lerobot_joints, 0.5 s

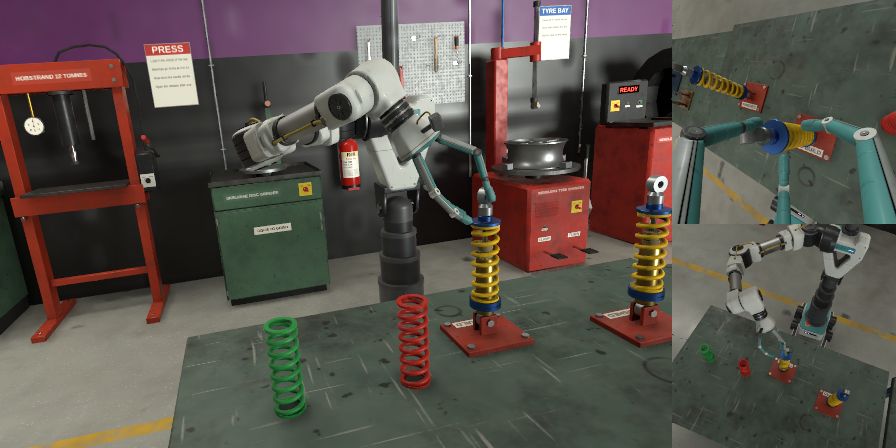R joints 85 50 -67 80 -79 75 -42, 678 -141 269, 26 52 -81, -26 -77 -58, 56, tips 0 -39 201, 28 16 199, -28 16 199. Torso joints 305. Base. Camera 1388 -585 470, -94 24 -25, 27 96 -8
{"j1.pos": 84.8, "j2.pos": 49.5, "j3.pos": -66.7, "j4.pos": 80.1, "j5.pos": -79.0, "j6.pos": 75.1, "j7.pos": -41.6, "grip.pos": 32, "thumb_x.pos": 0.0, "thumb_y.pos": -39.1, "thumb_z.pos": 200.7, "index_x.pos": 28.0, "index_y.pos": 16.4, "index_z.pos": 199.5, "middle_x.pos": -27.9, "middle_y.pos": 16.0, "middle_z.pos": 199.4, "t1.pos": 305.5, "forward.pos": 0.0, "left.pos": 0.0, "turn_left.pos": 0.0}

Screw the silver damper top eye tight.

{"j1.pos": 83.7, "j2.pos": 52.7, "j3.pos": -66.3, "j4.pos": 88.0, "j5.pos": -79.6, "j6.pos": 73.9, "j7.pos": -36.7, "grip.pos": 29, "thumb_x.pos": 0.0, "thumb_y.pos": -30.1, "thumb_z.pos": 199.3, "index_x.pos": 28.0, "index_y.pos": 16.6, "index_z.pos": 199.4, "middle_x.pos": -28.3, "middle_y.pos": 16.5, "middle_z.pos": 199.4, "t1.pos": 305.4, "forward.pos": 0.2, "left.pos": -0.5, "turn_left.pos": 0.0}
